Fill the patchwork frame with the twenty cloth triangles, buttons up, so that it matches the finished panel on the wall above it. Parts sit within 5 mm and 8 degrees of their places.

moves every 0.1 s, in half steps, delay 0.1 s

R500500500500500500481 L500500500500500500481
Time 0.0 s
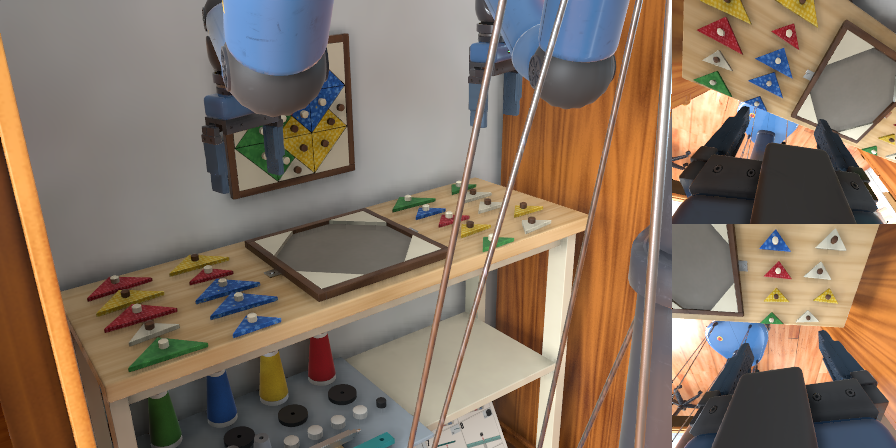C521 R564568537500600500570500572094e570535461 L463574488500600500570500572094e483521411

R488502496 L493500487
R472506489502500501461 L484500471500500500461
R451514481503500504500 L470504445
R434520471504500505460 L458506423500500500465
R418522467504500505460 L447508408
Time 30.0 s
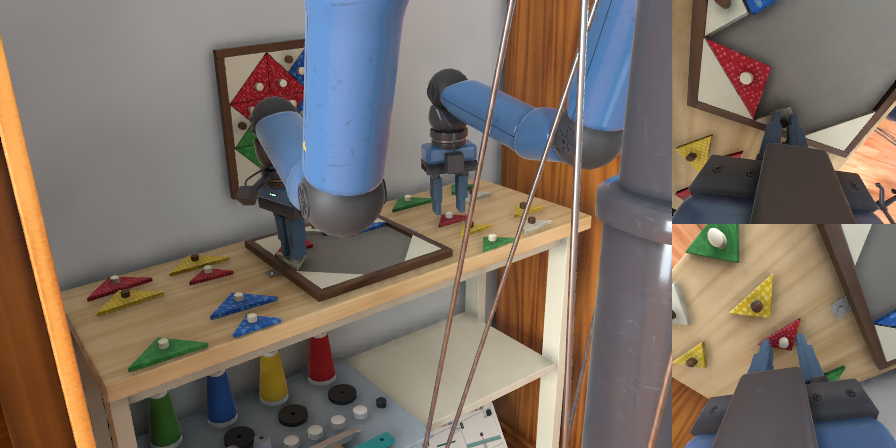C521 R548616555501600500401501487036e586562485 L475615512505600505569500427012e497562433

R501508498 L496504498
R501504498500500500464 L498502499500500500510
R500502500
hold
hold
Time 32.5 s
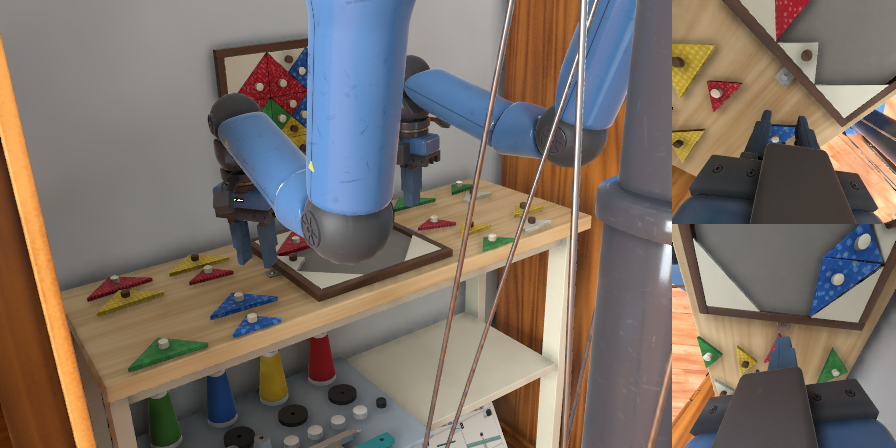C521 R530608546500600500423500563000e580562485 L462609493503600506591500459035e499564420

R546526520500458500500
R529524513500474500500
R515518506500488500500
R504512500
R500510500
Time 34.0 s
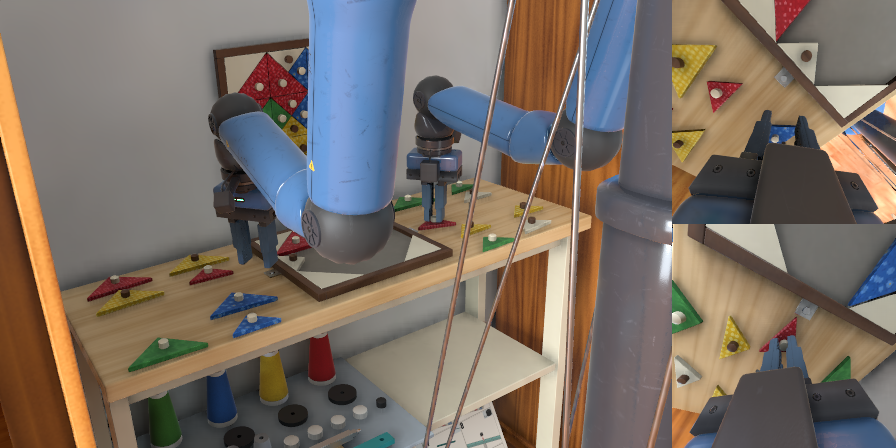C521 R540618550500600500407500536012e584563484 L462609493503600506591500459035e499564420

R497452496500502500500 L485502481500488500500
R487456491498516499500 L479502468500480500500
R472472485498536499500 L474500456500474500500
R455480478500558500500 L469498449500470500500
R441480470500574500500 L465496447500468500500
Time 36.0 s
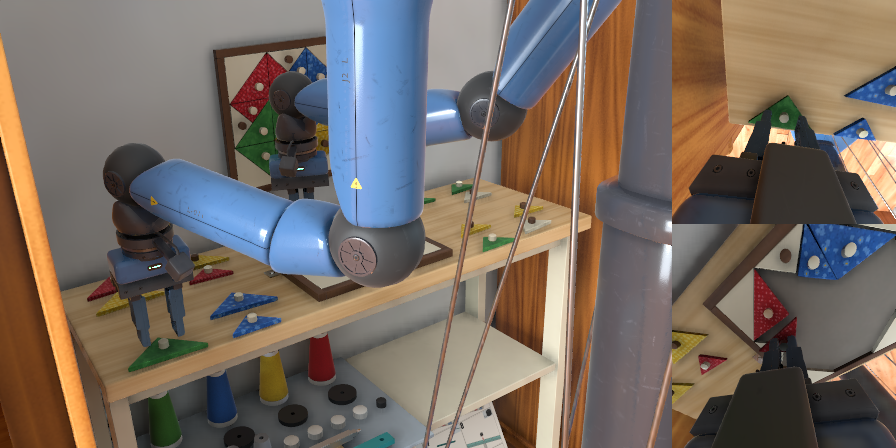C521 R479608520501600500600499504012e552550486 L433615449497600506587500549035e506565408

R496536498
R503528499
hold
hold
hold
R500500500 L502502501
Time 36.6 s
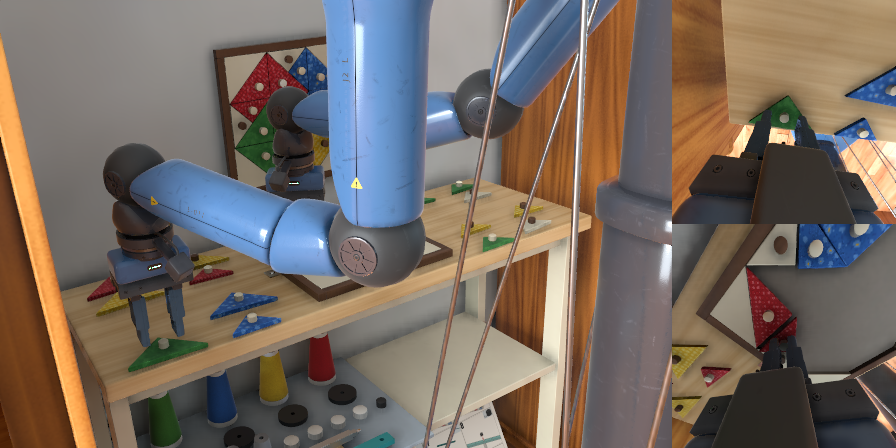C521 R478613519500600500600500496012e550550486 L433614449497600506587500549035e506565408

R497502501 L502506501
R497508501 L502506501
R500512500 L502506501500500500491
R497510501 L500508500
R496506500 L500510500500500500484
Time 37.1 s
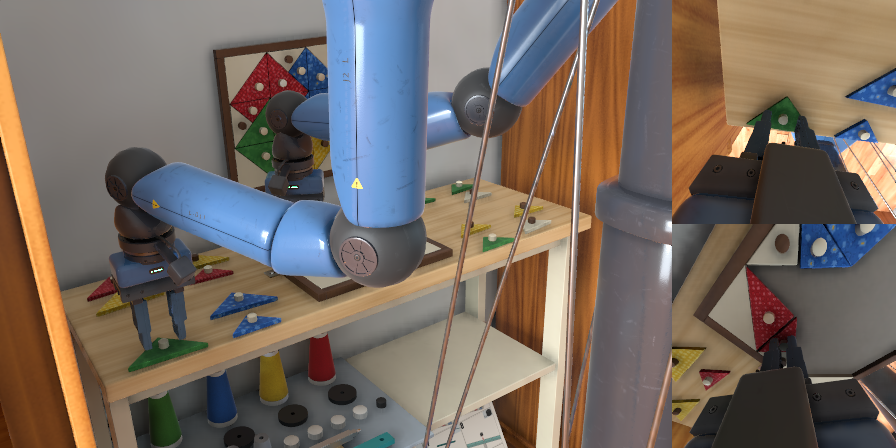C521 R477615519500600500600500496012e550549486 L434616449497600506587500549034e506565408

R496502500 L500508500
L500506500
R498500499
hold
R500500500
R500500500500500500510 L500500500500500500480
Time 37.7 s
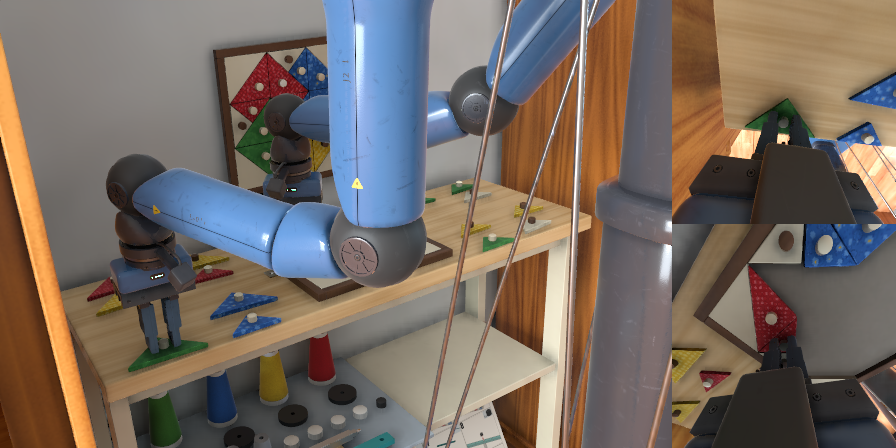C521 R476616519500600500600500497012e549548487 L434618449497600506587500549019e506565408

hold
hold
L500498500
hold
hold
R500494500 L500496500
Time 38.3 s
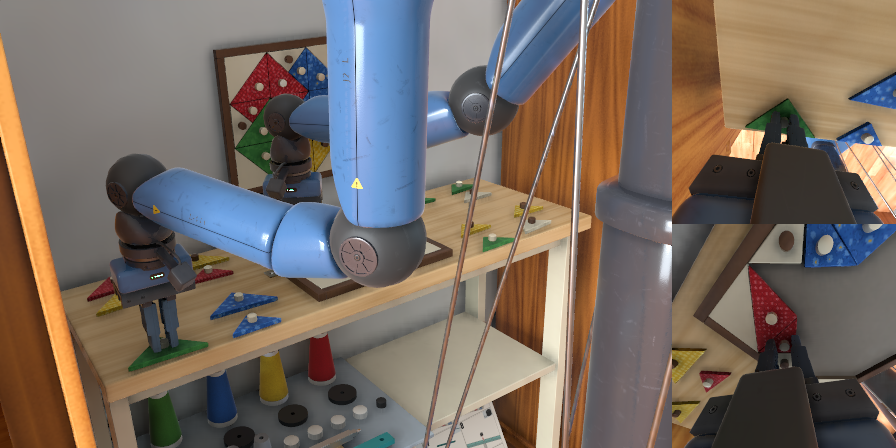C521 R476616519500600500600500496022e549548487 L434618449497600506587500549012e506565408

R502474501 L500474500
R504458502500500500514 L502452501
R514468512502496501500 L512456511500504500500
R526488528503490499500 L528470524500510500500
R541496545503484499500 L547478544500518500500
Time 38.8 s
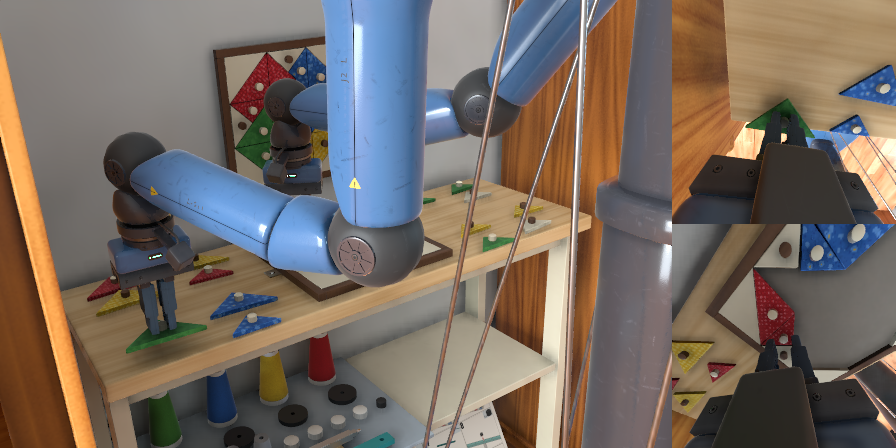C521 R477610520500600500600500497022e550549487 L434611449496600506587500549012e505565408

R552494560503480499500 L562482558500522500500
R560496569504478500500 L574488570500526500500
R564496575504476500500 L580494575501530498500
R566496576504474500500 L582498576501530498500
R566496576506474501500 L581498578501530498500
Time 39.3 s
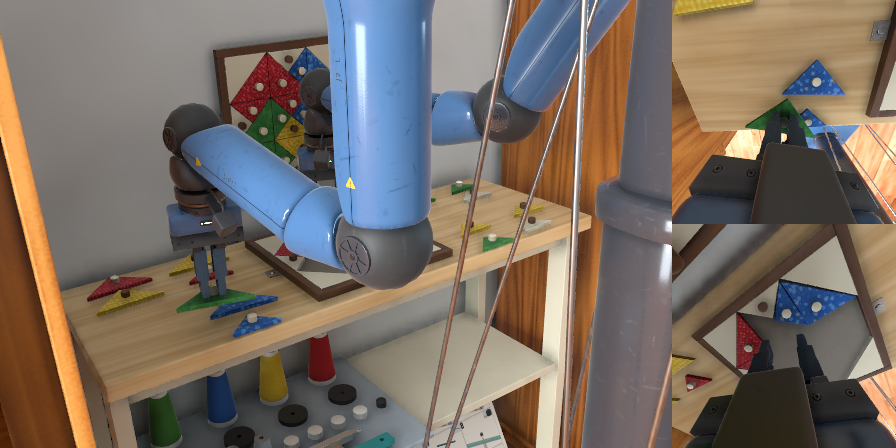C521 R490609535499600503599500514036e559553490 L449606464497600506595501530012e507565406

R566498576506474501500 L582500579501530498500
R566500576506474501500 L583502577501530498500
R566500576504474500500 L582502579501530498500
R566502576504474502500 L581504578501530498500
R564504575505474503500 L576506573501528498500
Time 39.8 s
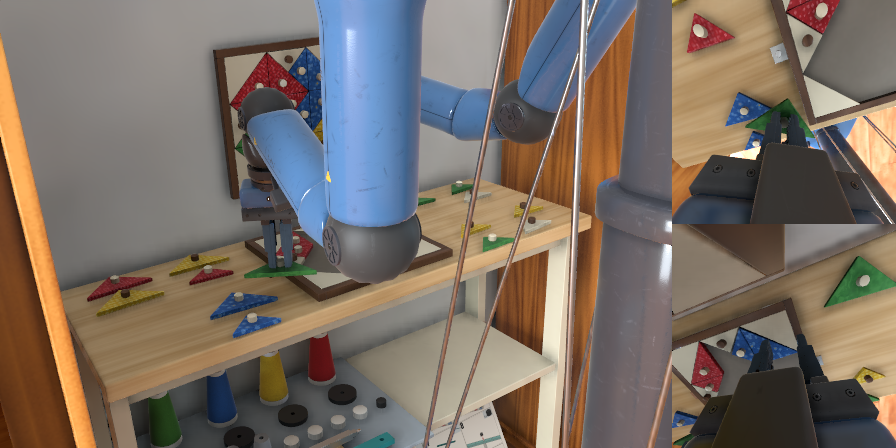C521 R510608558497600508591500541036e567555496 L474606487500600506600500499012e504565411

R565506574506474501500 L569506567500526500500
R560512569506476501500 L556504553500520500500
R552520560504480502500 L539506537501514498500
R539520546504484502500 L519524519503508499500
R529516531502488501500 L504538505
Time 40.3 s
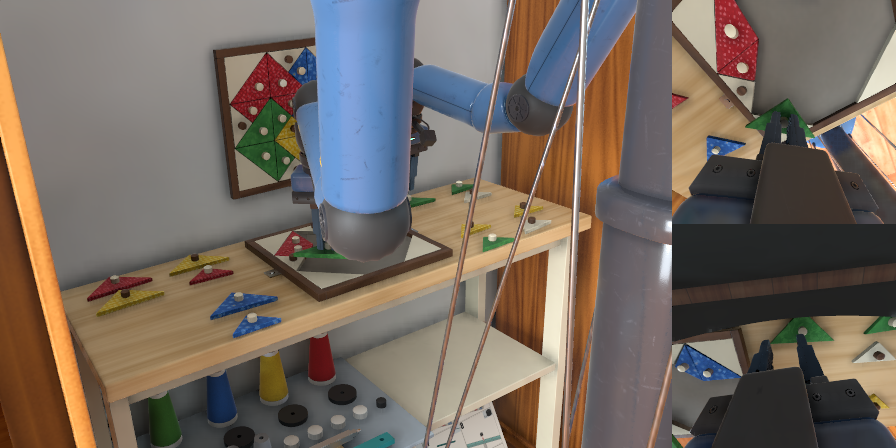C521 R526611576493599510581500559036e573553503 L490608502501600506598500479012e503564422

R514508517 L499526497
L498508499
hold
R501500498
hold
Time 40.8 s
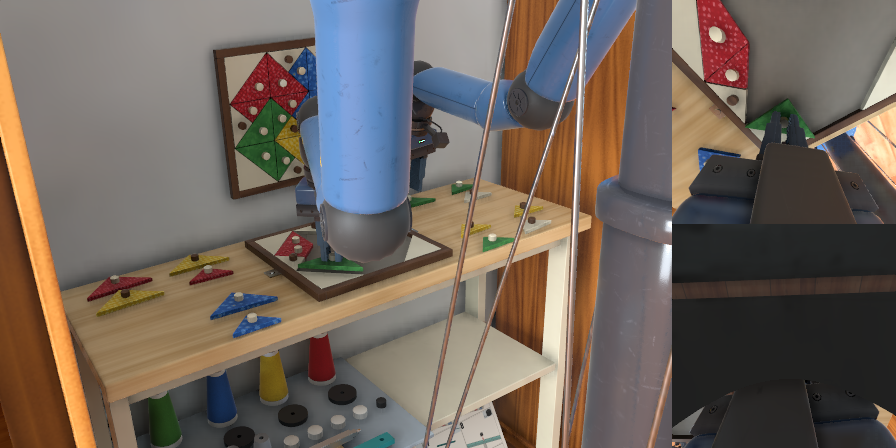C521 R531614582491599510576500565036e574553506 L492614503501600507597500477012e503564421

hold
R500508500502500501500 L500508500
R500514500502498501490 L500514500
R501514498 L499512497
R500510500500500500484 L498508495
R500508500
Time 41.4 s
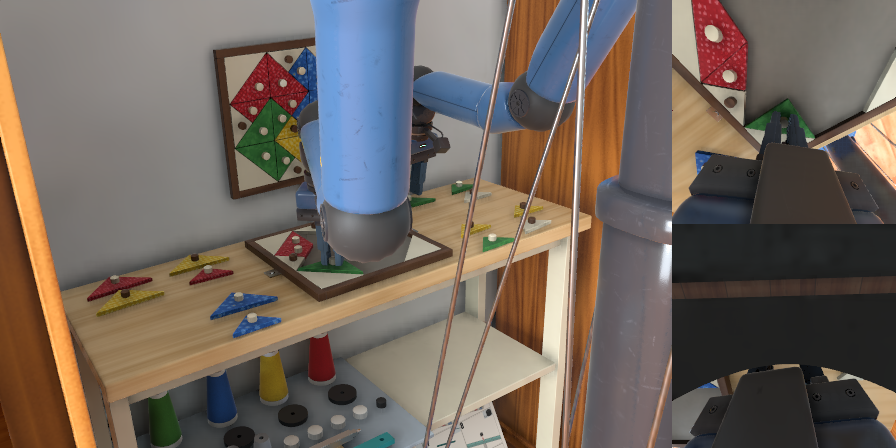C521 R531616582491599511576500565036e575553505 L492616503501600507597500477012e503565421

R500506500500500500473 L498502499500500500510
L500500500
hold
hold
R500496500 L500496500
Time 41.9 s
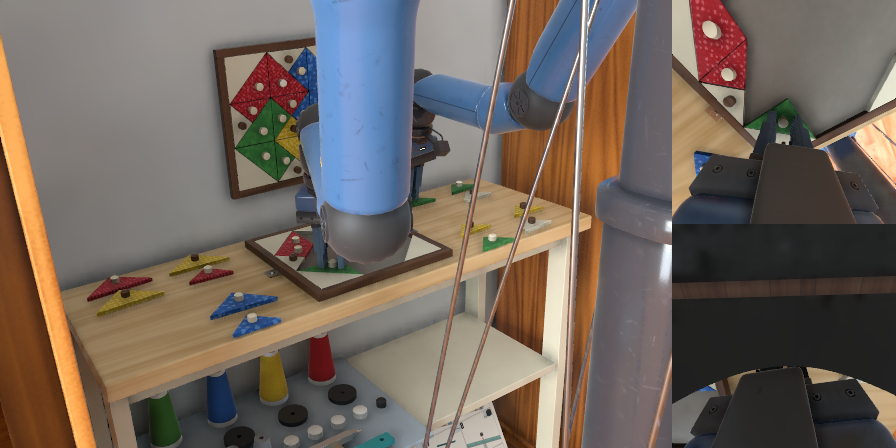C521 R531618582491599511576500565013e574553506 L491616503501600507597500477022e503565420

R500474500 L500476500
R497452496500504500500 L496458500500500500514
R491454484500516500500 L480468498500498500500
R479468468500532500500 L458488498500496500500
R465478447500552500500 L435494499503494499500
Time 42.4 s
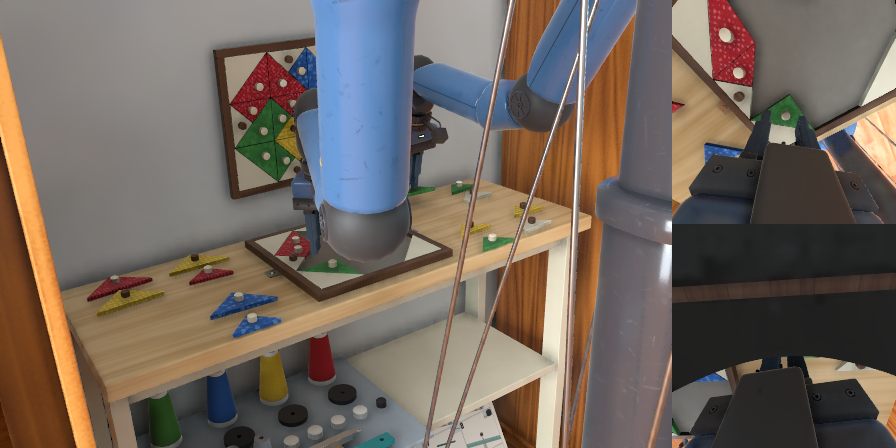C521 R530610580491599511579500561013e575553504 L490610503501600507597500478036e503564421

R452484429498570499500 L414494499503492499500
R443488417498582499500 L401494499502492501500
R440494409500590500500 L393496497502492501500
R440496406500594500500 L390496497502490501500
R439498403499594502500 L390496497502490501500
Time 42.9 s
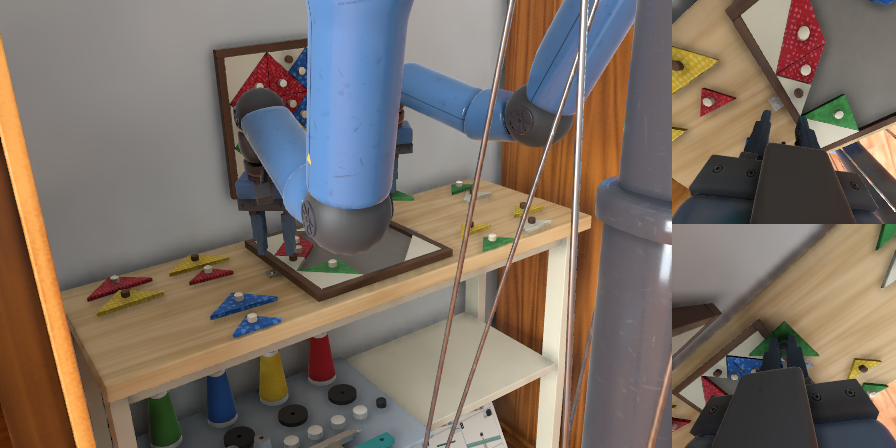C521 R517606561501599514600500499013e570556494 L466609503501600509599500484036e497563425

R439500403499594502500 L390498497502490501500
R440502404500596500500 L390500497502490501500
R438502405500596500500 L391500500502490501500
R436504404499594502500 L391500500502492501500
R440506409499588502500 L390502497504492502500
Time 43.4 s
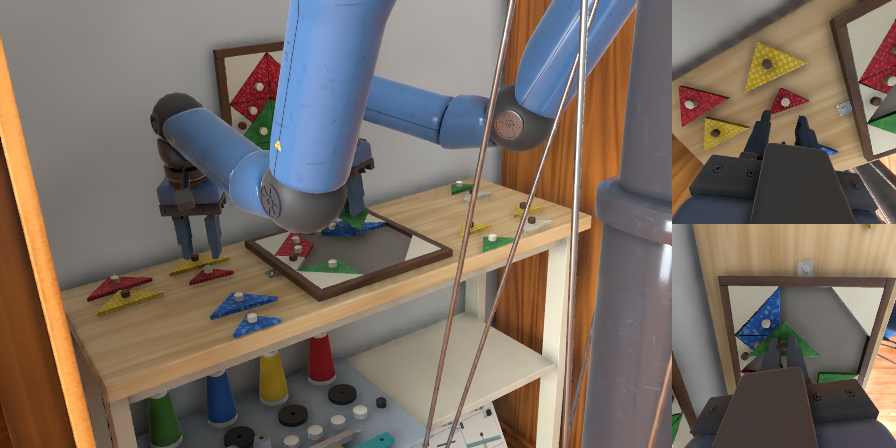C521 R500606534512599509561500421013e561555487 L436609502501599511600500494036e485559434

R447506417499580502500 L393506497504490502500
R460504435499564502500 L401514499502490501500
R471506453500546500500 L411520500502492501500
R486522476500524500500 L432520500502494501500
R497536494 L454516500502496501500
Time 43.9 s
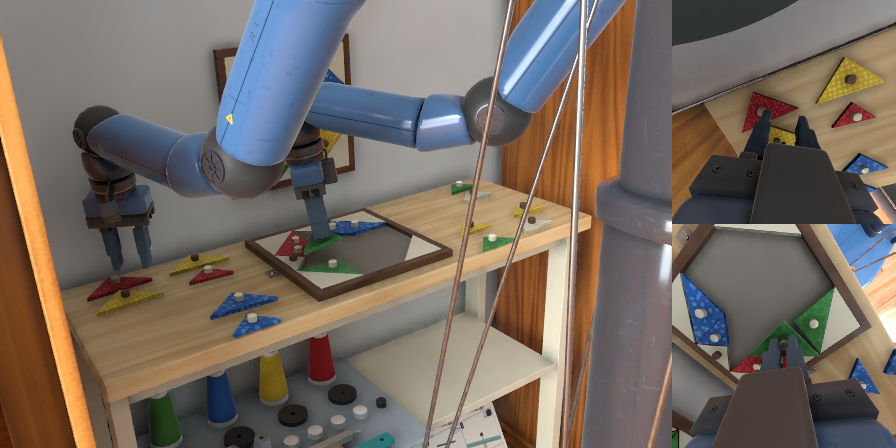C521 R487608514515599500500500400013e552551483 L407612502500599513600500502036e467550441

R502528501 L478508499
hold
hold
hold
R498500499 L500504500
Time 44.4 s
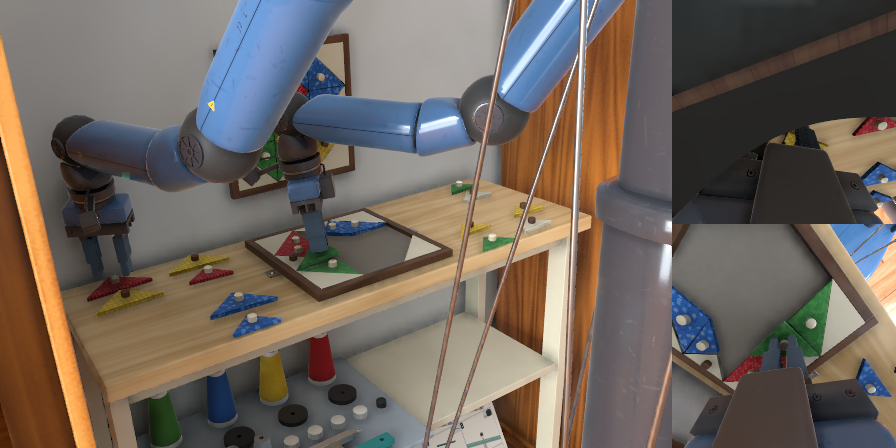C521 R486613513514599500497500400013e552551483 L401614502500599514600500504036e463547443

R497504501 L499508502
R497508501 L501506503
R500512500 L502506501500498500490
R499510497 L503508499
R497506494 L501510498500500500484
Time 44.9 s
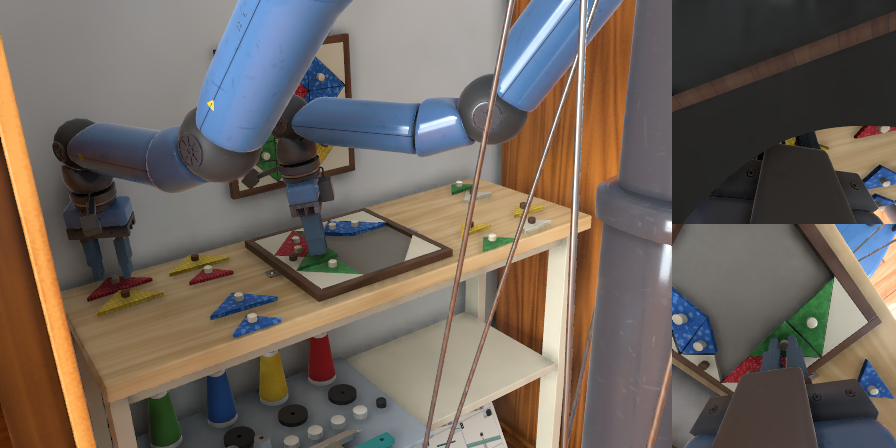C521 R486615514514599500497500400013e551551483 L401616502499599514600500504036e462547443

R496502495 L500508500
R496502498500500500510 L500504500500500500464
L500502500
hold
hold
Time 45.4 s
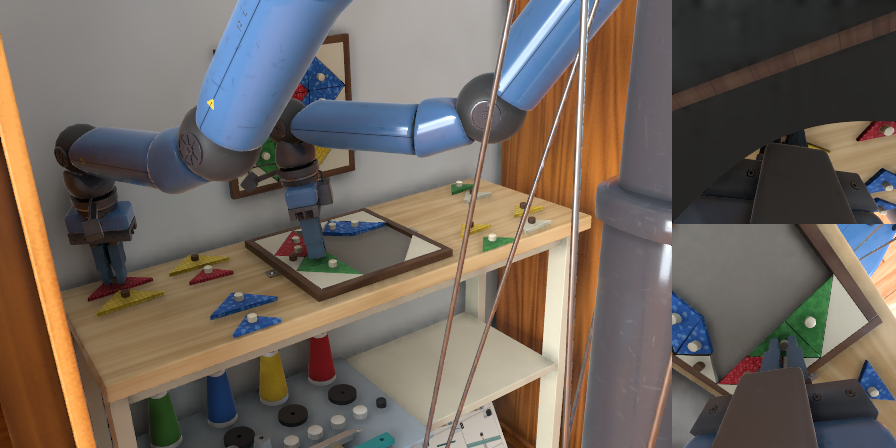C521 R485616513514599500497500400013e551550483 L401618502499599514600500504012e462546444

R500500500
hold
R500496500 L500498500
R503476499 L498476499
R506458501500500500513 L502452501500498500500
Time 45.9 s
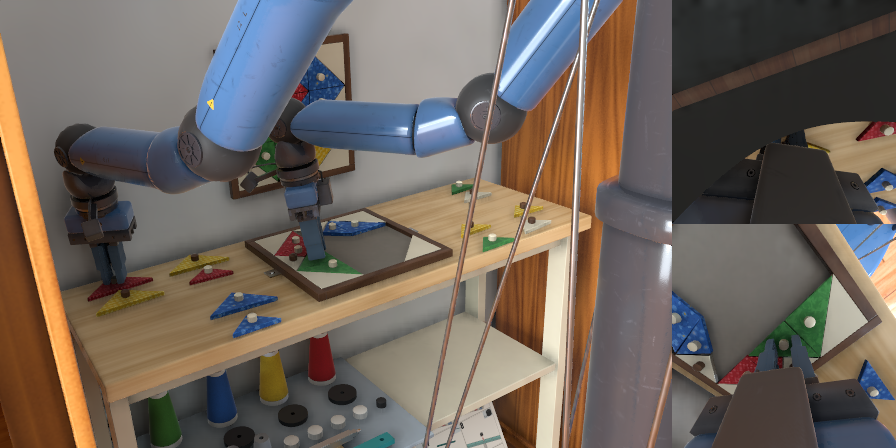C521 R485615513514599500497500400023e551551483 L401617502500599514600500504012e462546444

R518468512 L517454507500488500500
R534488530499498502500 L536472513500474500500
R551496548499496502500 L557480524500456500500
R567494561501496503500 L575480534500440500500
R579494572500494504500 L591486538500430500500
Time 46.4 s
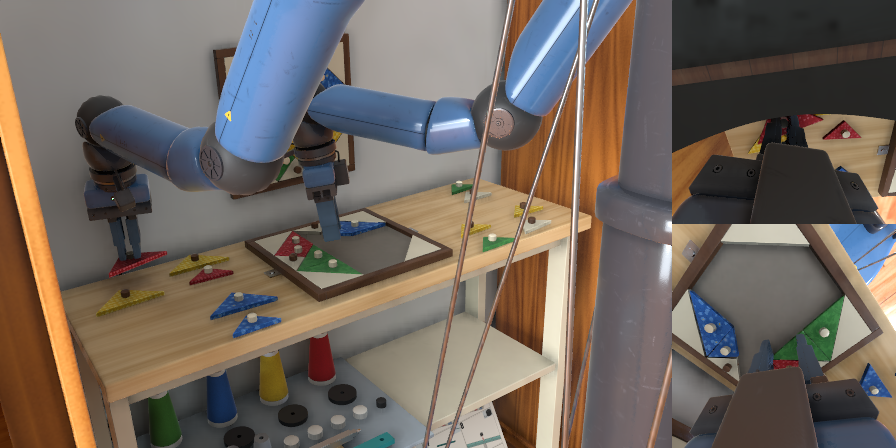C521 R494609521513599500499500400036e556553484 L410608506496599513595500530012e469550442

R585496578500494504500 L601494541500422500500
R585496578501494503500 L602496542500420500500
R585498578501494503500 L601498541501420498500
R585498578500494504500 L601500541501420498500
R585498578500494504500 L603500540501420498500
